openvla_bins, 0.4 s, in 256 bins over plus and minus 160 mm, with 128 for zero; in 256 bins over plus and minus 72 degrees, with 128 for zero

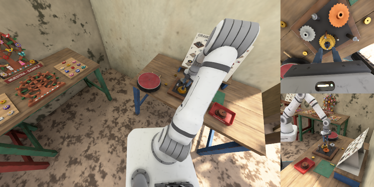R 389 -84 808, -1 58 81, 44 73 -52, 31. Base. Camera 741, 0 -58 -81

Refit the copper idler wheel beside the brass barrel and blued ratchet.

169 110 103 128 114 108 78 128 128 128
